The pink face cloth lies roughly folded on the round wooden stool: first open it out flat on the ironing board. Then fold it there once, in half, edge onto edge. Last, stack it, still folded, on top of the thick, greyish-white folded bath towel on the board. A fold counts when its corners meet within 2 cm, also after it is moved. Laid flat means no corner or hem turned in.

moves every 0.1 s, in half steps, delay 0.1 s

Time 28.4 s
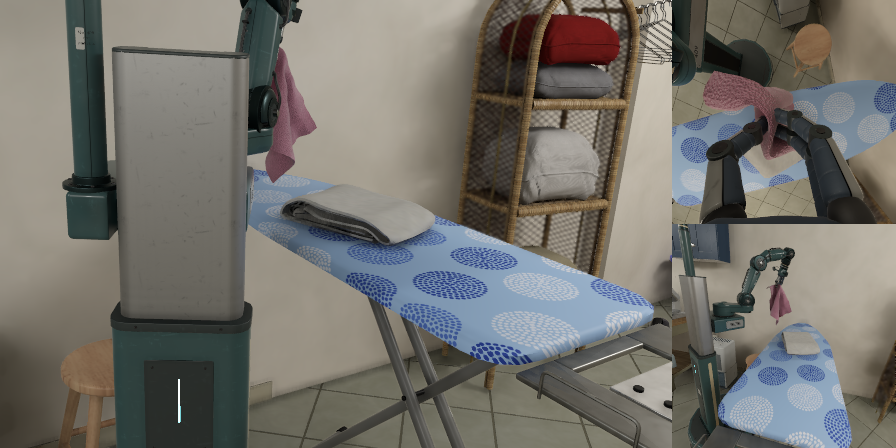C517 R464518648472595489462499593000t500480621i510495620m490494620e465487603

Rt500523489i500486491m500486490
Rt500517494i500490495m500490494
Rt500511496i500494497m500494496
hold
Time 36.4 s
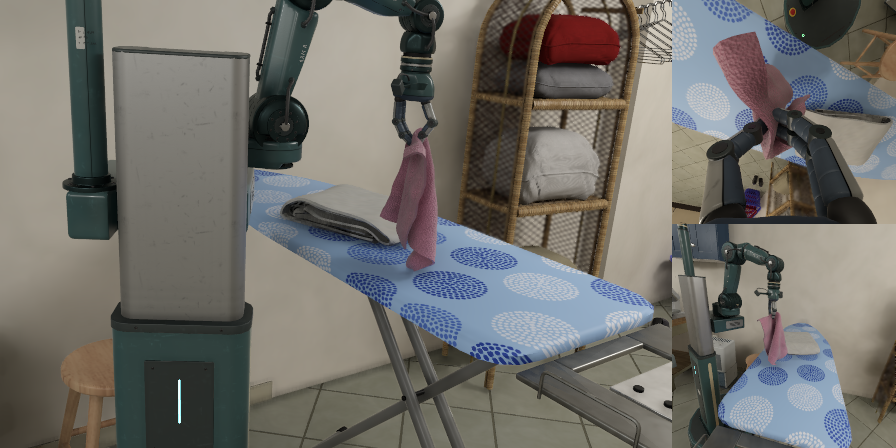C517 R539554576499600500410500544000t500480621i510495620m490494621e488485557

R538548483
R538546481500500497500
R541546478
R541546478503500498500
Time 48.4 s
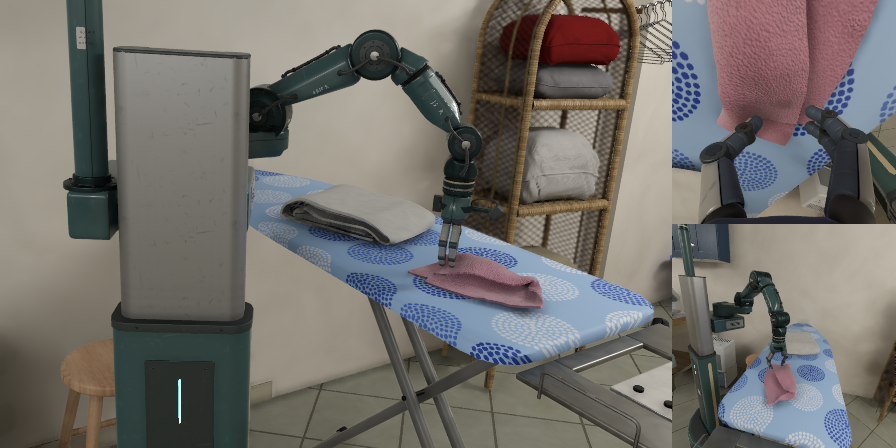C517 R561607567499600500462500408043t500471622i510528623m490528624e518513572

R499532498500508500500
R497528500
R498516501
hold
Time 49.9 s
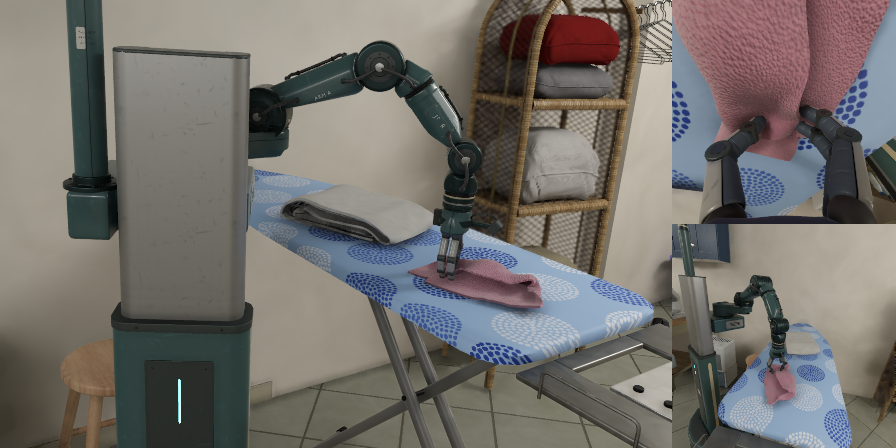C517 R562613567500600500458500409031t500474623i510522624m490518624e520517571

Rm500494499
Rt500501500i500494500m500495500
Rt500501500i500494500m500496501
Ri500493499m500496500
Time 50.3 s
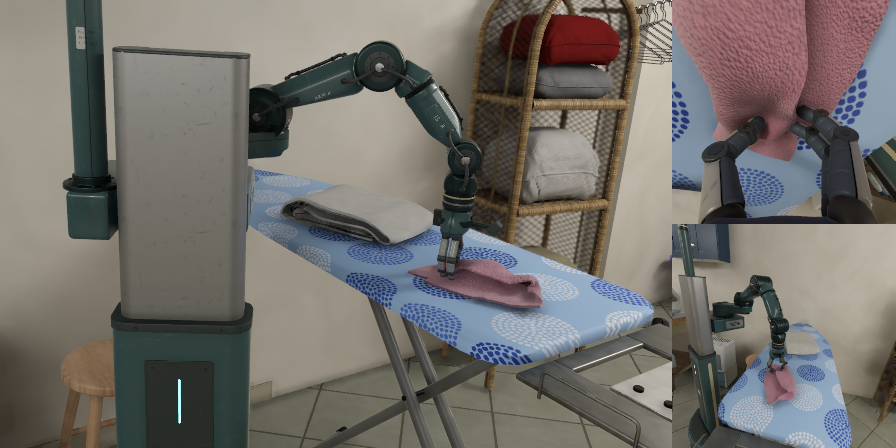C517 R562613567499600500458500409028t500473622i510519624m490511623e520517571

Rt500501500i500492499
Ri500497499m500499500
Rt500512497i500490496m500492497
Rt500525492i500480492m500483492
Rt500535484i500473487m500476486
Rt500529485i500476488m500481488
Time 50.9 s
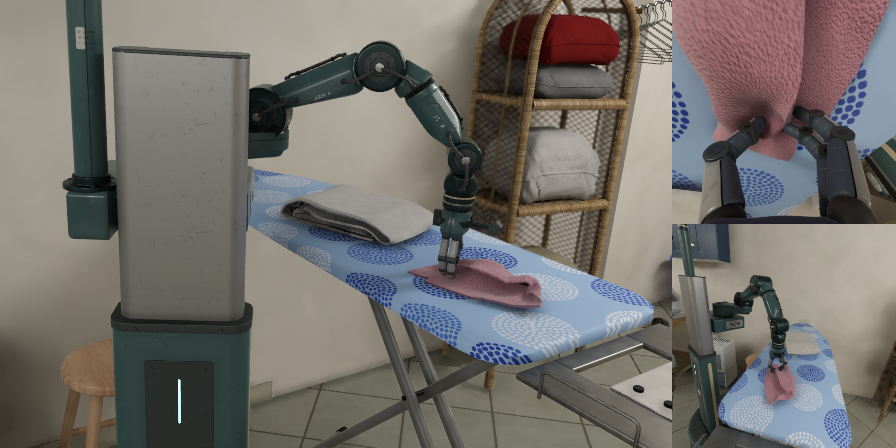C517 R562613567499600500458500409005t500484620i510509621m490500619e520517571

Rt500524487i500480491m500483491
hold
hold
Rt500525486i500481491m500483490
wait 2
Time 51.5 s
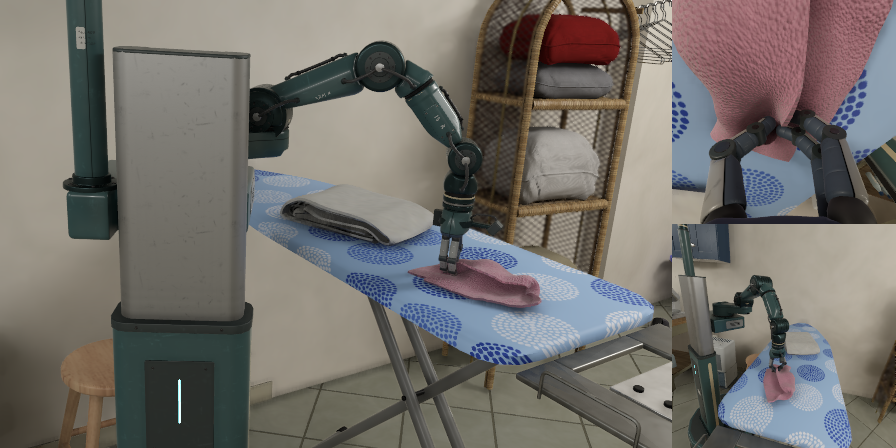C517 R562613567499600500459500409002t500484620i510505620m490497620e520517571

Ri500481490m500483489
Rt500526485
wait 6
R500496503500502500500
R509488508500506500500
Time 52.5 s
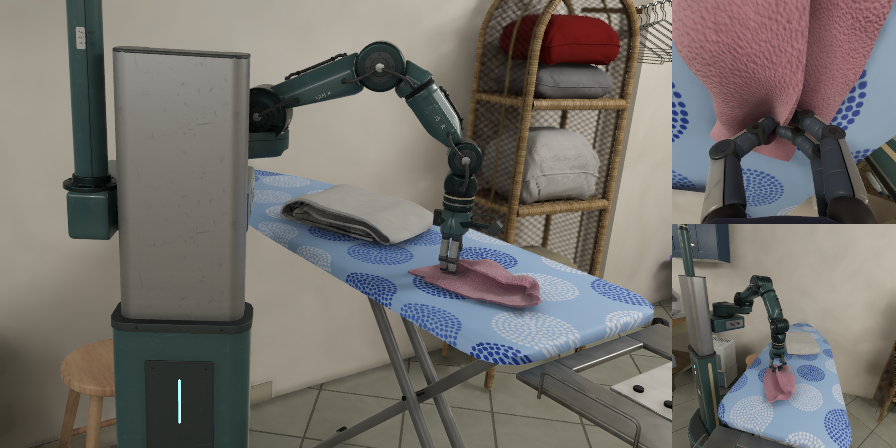C517 R562612567499600500458500409002t500484620i510505620m490497620e520517571

R521476517500510500500
R531466524497516500500
R533466530496524501500
R526474533494528505500
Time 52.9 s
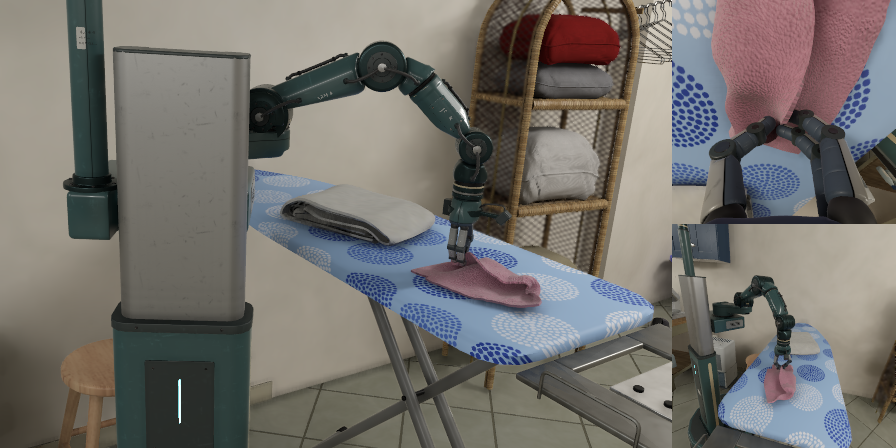C517 R568606572499600499447498415002t500484620i510504620m490498620e521518574

R521484534490530503500
R524494537484530499500
R529502541479522496500
R535512542474508490500
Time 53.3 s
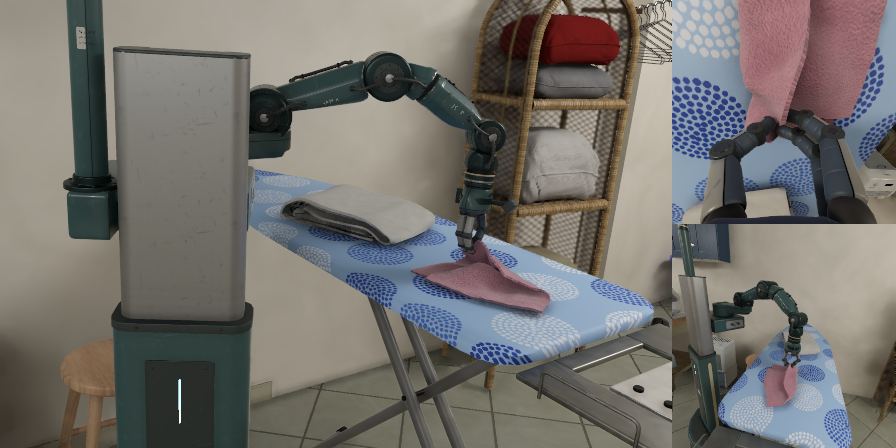C517 R574605580497599488431489429002t500484620i510504620m490498620e524525581

R535518542473496485500
R531520540476486486500
R523522533483482488500m500482488
R514522525490482490500
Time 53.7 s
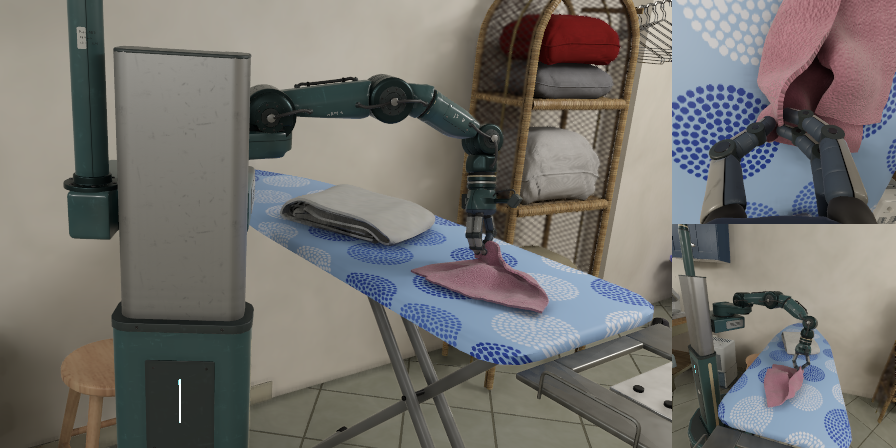C517 R581609588507596472434483427002t500484620i510504620m490498620e525533589

R505516516495484494500
R500508507
R498500501499498498500
R497498500
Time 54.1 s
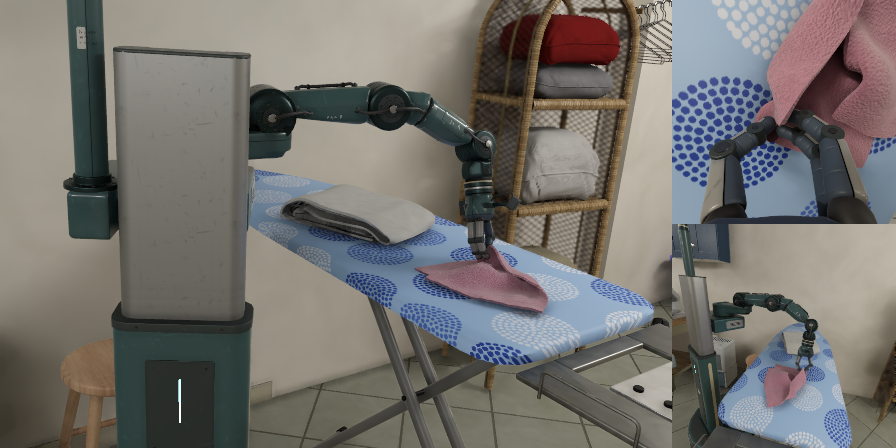C517 R583612591513594469440482422002t500484620i510504620m490498620e524537592

hold
hold
hold
Rt500523488i500486493m500486491
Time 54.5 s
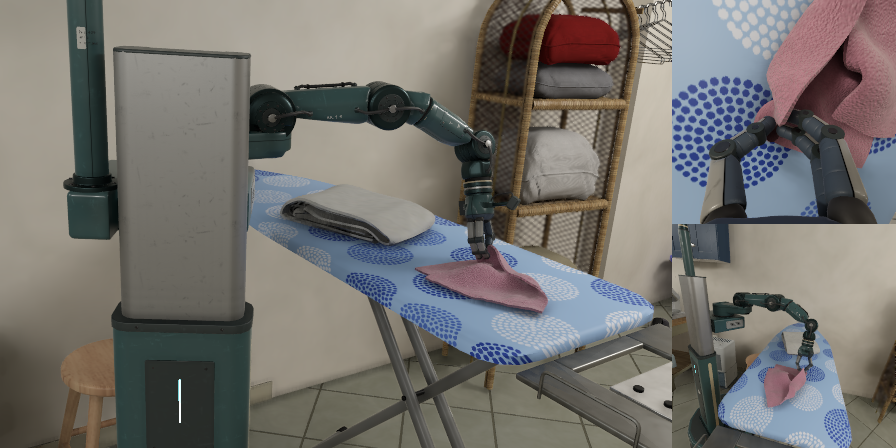C517 R583612591513594469440482422002t500484620i510504620m490498620e524537592

Rt500510496i500500499m500503499
Rt500493502i500518503m500523503
Rt500487502i500523503m500528503
Rt500484503i500522502m500528502
Rt500490501i500512500m500515500
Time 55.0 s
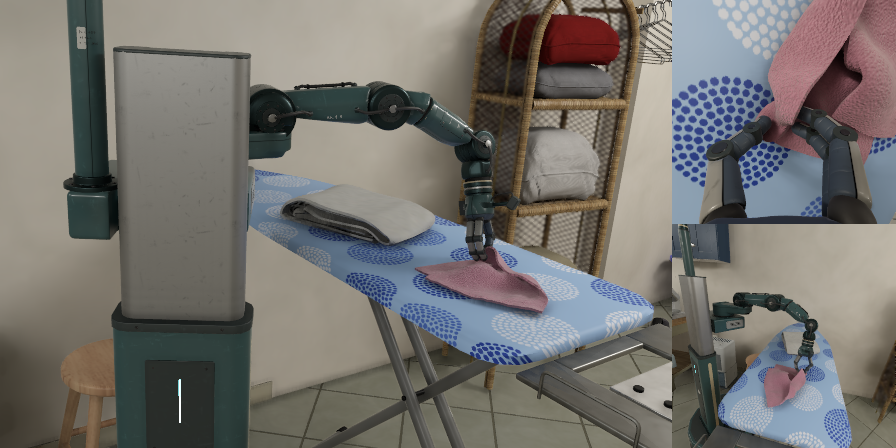C517 R583612591513594469440482422034t500474622i510524623m490522623e524537592

Rt500497500i500504500m500506500
hold
R498498501
R501498504498500497500
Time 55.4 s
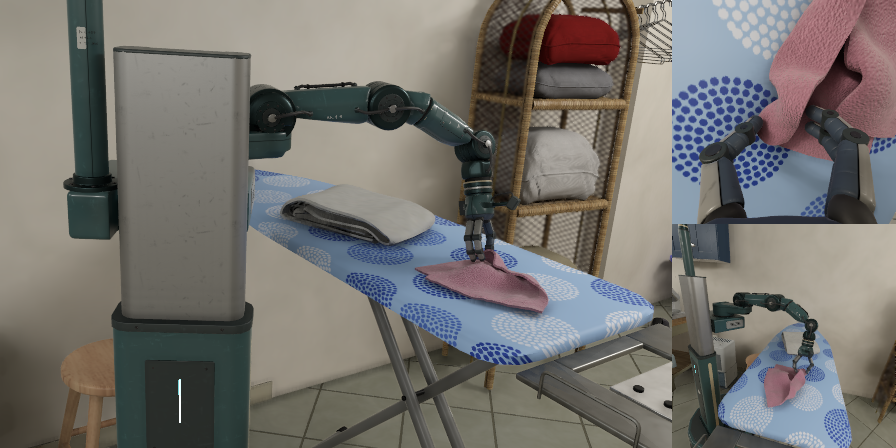C517 R583612591513594469440482422043t500471622i510528623m490528623e524537592

R504500505497500492500
R505500509497498492500
R508498514496498488500
R513500520493498480500
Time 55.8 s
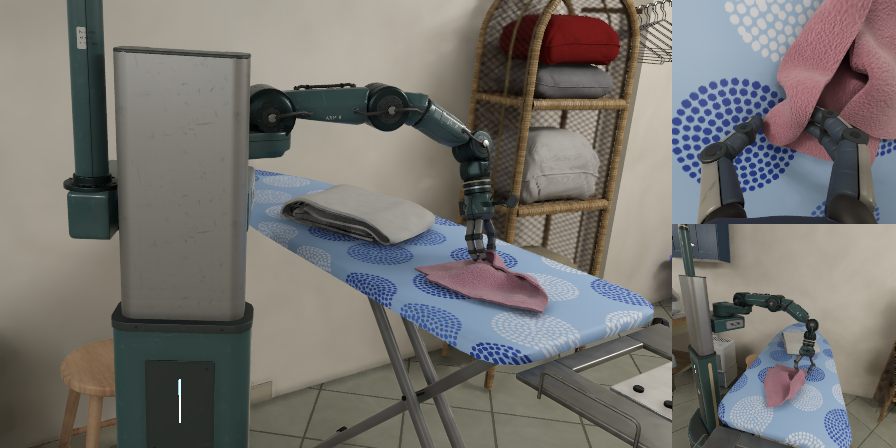C517 R585612593519592466440484422043t500471622i510528623m490528623e523538595

R516500523492496476500
R518498527490496475500
R517488525493498478500
R512474519496498485500
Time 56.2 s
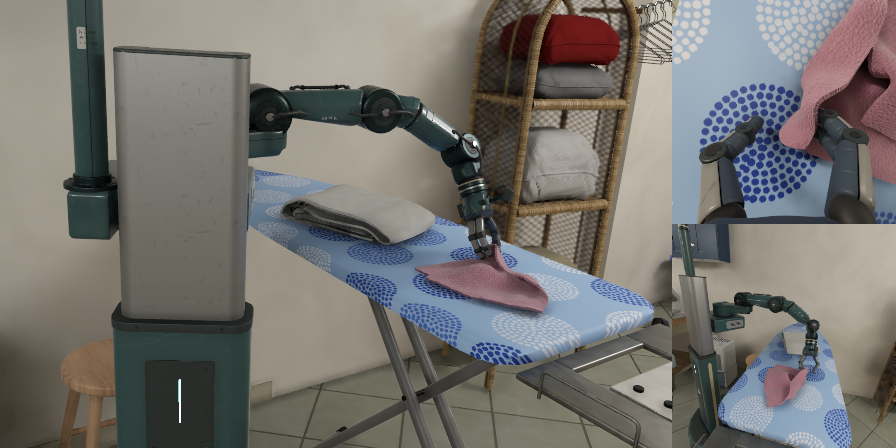C517 R589611598534586462439489421043t500471622i510528623m490528623e520540599

R506458508501498494500
R500444497506500505500
R496434478510500510500
R491430452510500510500
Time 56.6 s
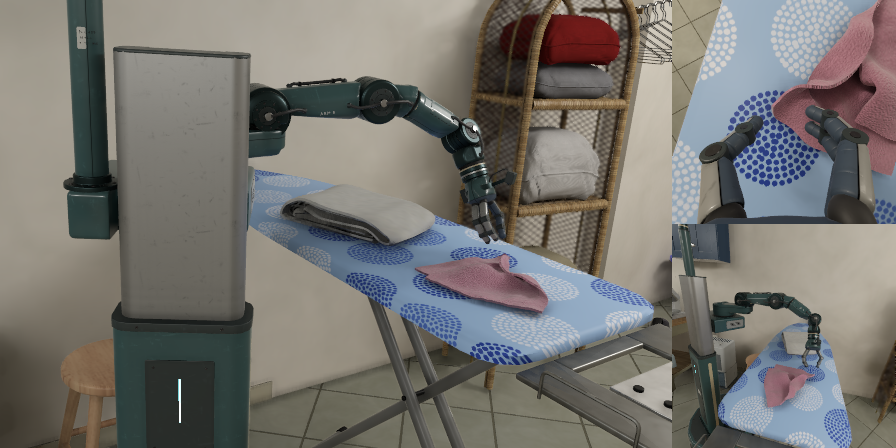C517 R590600598535587465440492421042t500471622i510528623m490528623e519532599

R486424430512500509500e492412451
R484420417513498507500e489412440
R482418411512498509500e487424437
R483416412513500510500
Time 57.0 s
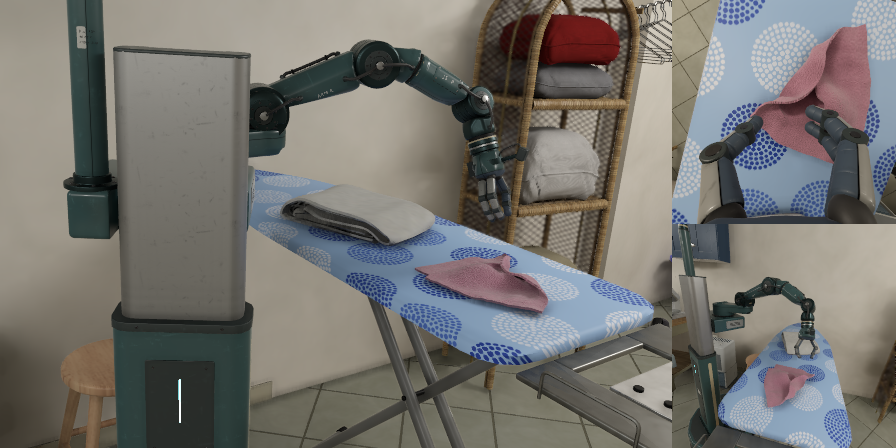C517 R587583582530592473441496419042t500471622i510528623m490528623e516513587

R485420418513500510500
R485428425512500509500
R486444440509500505500
R490460457505500504500
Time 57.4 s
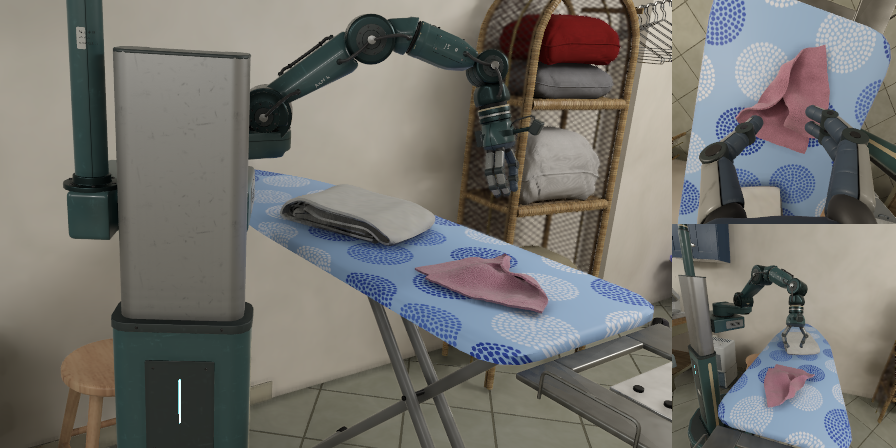C517 R585568567525595481441499419042t500471622i510528623m490528623e514506577

R493476478502500503500
R497490492
hold
hold
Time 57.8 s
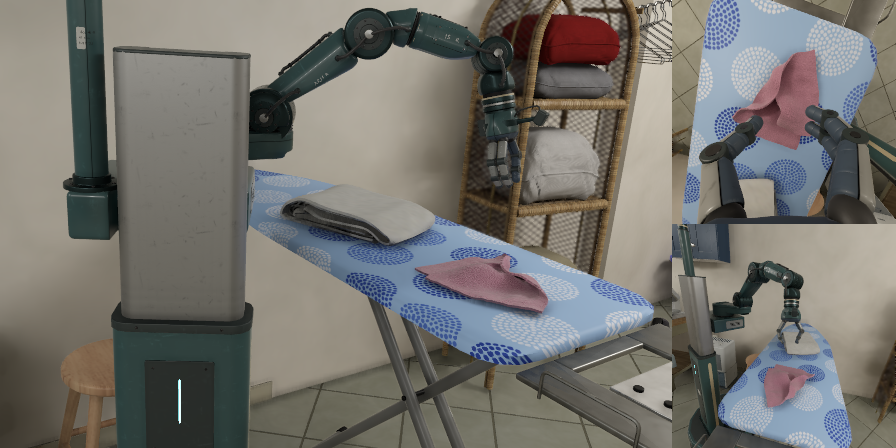C517 R584564562523596483441500419042t500471622i510528623m490528623e513503573

hold
hold
R497498500
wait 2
R492512506501504502500t500495500i500504500m500504500
R487528515505508504500t500487500i500513500m500512500
R481546527508512507500t500479500i500521500m500520500
